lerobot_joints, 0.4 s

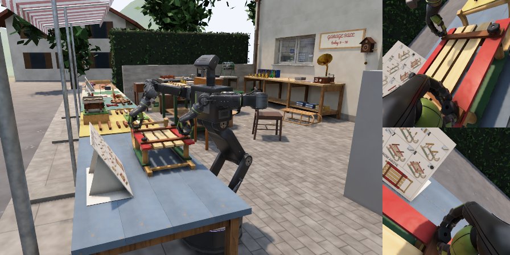R joints 104 20 -101 88 66 -78 84, 582 -55 181, 1 0 -100, 98 -21 1, 24, tips 14 27 124, 24 66 125, 7 66 125, -10 41 57, -22 42 52. L joints 123 75 -117 120 102 -53 -4, 417 252 183, -1 -1 -100, -70 72 0, 24, tips 16 -28 124, 23 -66 126, 5 -66 125, -10 -41 57, -21 -40 52. Torso joints 411. Base. Camera 1256 1432 592, -58 -78 -25, -80 60 0
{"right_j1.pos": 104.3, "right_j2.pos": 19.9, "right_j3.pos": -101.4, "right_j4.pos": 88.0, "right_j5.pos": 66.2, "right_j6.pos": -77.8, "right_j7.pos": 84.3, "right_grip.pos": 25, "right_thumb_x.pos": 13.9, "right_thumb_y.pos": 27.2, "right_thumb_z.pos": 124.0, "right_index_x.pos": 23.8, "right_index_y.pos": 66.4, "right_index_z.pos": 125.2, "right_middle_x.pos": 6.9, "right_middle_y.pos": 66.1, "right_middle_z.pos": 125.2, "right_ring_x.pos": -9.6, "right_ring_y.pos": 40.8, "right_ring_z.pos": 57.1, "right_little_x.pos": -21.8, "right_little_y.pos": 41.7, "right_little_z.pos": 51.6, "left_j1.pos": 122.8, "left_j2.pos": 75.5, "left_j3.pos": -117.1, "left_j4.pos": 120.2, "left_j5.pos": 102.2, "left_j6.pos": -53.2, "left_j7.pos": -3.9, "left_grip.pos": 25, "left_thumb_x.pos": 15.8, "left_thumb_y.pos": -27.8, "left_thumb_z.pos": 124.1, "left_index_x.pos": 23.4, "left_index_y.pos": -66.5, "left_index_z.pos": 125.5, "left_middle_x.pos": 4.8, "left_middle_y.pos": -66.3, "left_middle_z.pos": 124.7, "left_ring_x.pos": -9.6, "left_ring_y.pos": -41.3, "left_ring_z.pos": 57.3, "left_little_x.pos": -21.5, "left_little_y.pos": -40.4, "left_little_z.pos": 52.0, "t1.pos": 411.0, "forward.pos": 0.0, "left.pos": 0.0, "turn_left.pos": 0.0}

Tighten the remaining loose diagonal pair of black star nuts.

{"right_j1.pos": 103.5, "right_j2.pos": 5.2, "right_j3.pos": -102.8, "right_j4.pos": 69.5, "right_j5.pos": 72.7, "right_j6.pos": -100.3, "right_j7.pos": 115.0, "right_grip.pos": 10, "right_thumb_x.pos": 20.0, "right_thumb_y.pos": 62.3, "right_thumb_z.pos": 109.0, "right_index_x.pos": 21.0, "right_index_y.pos": 46.9, "right_index_z.pos": 118.3, "right_middle_x.pos": 5.6, "right_middle_y.pos": 47.4, "right_middle_z.pos": 117.2, "right_ring_x.pos": -10.6, "right_ring_y.pos": 42.5, "right_ring_z.pos": 55.6, "right_little_x.pos": -21.5, "right_little_y.pos": 41.6, "right_little_z.pos": 51.5, "left_j1.pos": 106.4, "left_j2.pos": 67.1, "left_j3.pos": -101.9, "left_j4.pos": 101.7, "left_j5.pos": 128.8, "left_j6.pos": -71.4, "left_j7.pos": -60.2, "left_grip.pos": 8, "left_thumb_x.pos": 19.1, "left_thumb_y.pos": -63.5, "left_thumb_z.pos": 108.2, "left_index_x.pos": 20.6, "left_index_y.pos": -46.1, "left_index_z.pos": 118.5, "left_middle_x.pos": 5.4, "left_middle_y.pos": -49.7, "left_middle_z.pos": 117.7, "left_ring_x.pos": -10.6, "left_ring_y.pos": -42.1, "left_ring_z.pos": 56.6, "left_little_x.pos": -21.4, "left_little_y.pos": -41.2, "left_little_z.pos": 51.4, "t1.pos": 411.9, "forward.pos": 0.1, "left.pos": -0.2, "turn_left.pos": 0.0}
